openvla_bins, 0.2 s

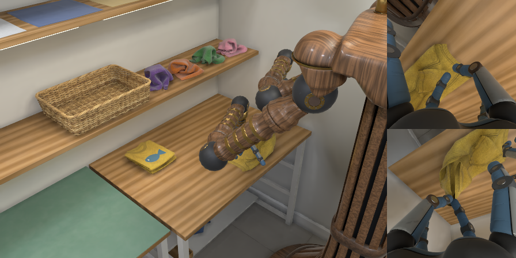R 395 -123 1928, -12 74 66, -90 -36 23, 0, tips 0 -9 179, 116 0 177, 2 9 180, -115 0 177. L 221 125 1856, 3 84 55, -67 42 -61, 14, tips 0 17 179, 146 0 158, 0 -16 178, -146 0 157. Base. Camera 1196, -3 -83 -55

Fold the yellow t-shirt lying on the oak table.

128 128 128 128 128 128 0 128 128 128 128 128 128 128 128 128 128 128 128 132 139 139 128 131 130 17 128 128 128 128 128 128 128 128 128 128 128 128 128 128 128
